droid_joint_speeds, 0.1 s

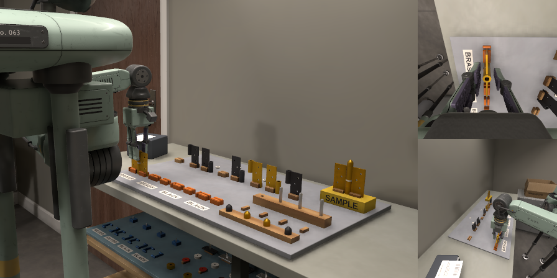R joints -92 103 77 107 74 99 78, 597 275 84, 0 0 -100, 99 -10 0, 27. Torso joints 619. Base. Camera -294 -798 425, 74 64 -21, 66 -75 2

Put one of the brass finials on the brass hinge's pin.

[0.02, 0.10, -0.12, -0.09, -0.12, 0.11, 0.02, 0.77, 0.000, 0.000, 0.000, 0.00]
